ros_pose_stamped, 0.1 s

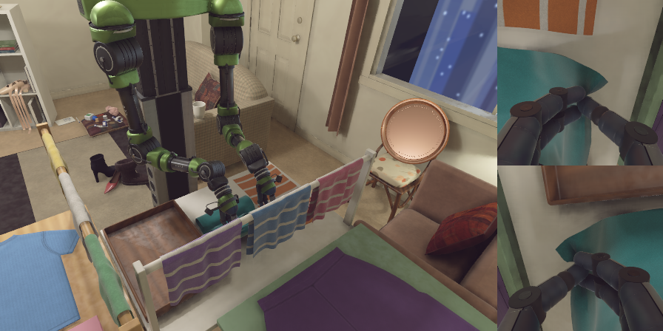R 578 -78 126, 30 0 -96, -96 0 -30, 0, tips 0 0 144, 12 3 146, -12 3 146. L 576 99 126, 30 0 -95, 95 0 30, 0, tips 0 6 146, 12 -4 147, -12 -5 147. Base. Camera 1213 -531 1004, -63 50 -59, 60 80 5
right_pose: {position: {x: 0.5776, y: -0.0778, z: 0.1258}, orientation: {x: -0.700, y: 0.698, z: -0.105, w: 0.107}}
right_gripper: {position: 0.0000}
right_thumb: {thumb_x: 0.0000, thumb_y: -0.0002, thumb_z: 0.1441}
right_index: {index_x: 0.0115, index_y: 0.0026, index_z: 0.1464}
right_middle: {middle_x: -0.0115, middle_y: 0.0033, middle_z: 0.1458}
left_pose: {position: {x: 0.5765, y: 0.0989, z: 0.1262}, orientation: {x: 0.698, y: 0.699, z: 0.107, w: 0.107}}
left_gripper: {position: 0.0000}
left_thumb: {thumb_x: 0.0000, thumb_y: 0.0064, thumb_z: 0.1456}
left_index: {index_x: 0.0115, index_y: -0.0037, index_z: 0.1471}
left_middle: {middle_x: -0.0115, middle_y: -0.0050, middle_z: 0.1470}
base: {forward: 0.0000, left: 0.0000, turn_left: 0.000}

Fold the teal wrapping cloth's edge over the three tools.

right_pose: {position: {x: 0.5409, y: -0.0781, z: 0.1527}, orientation: {x: -0.696, y: 0.694, z: -0.129, w: 0.132}}
right_thumb: {thumb_x: 0.0000, thumb_y: 0.0180, thumb_z: 0.1329}
right_index: {index_x: 0.0115, index_y: -0.0135, index_z: 0.1382}
right_middle: {middle_x: -0.0115, middle_y: -0.0118, middle_z: 0.1378}
left_pose: {position: {x: 0.5406, y: 0.0999, z: 0.1541}, orientation: {x: 0.694, y: 0.695, z: 0.131, w: 0.132}}
left_thumb: {thumb_x: 0.0000, thumb_y: -0.0157, thumb_z: 0.1332}
left_index: {index_x: 0.0115, index_y: 0.0144, index_z: 0.1378}
left_middle: {middle_x: -0.0115, middle_y: 0.0126, middle_z: 0.1377}
base: {forward: 0.0000, left: 0.0001, turn_left: 0.000}
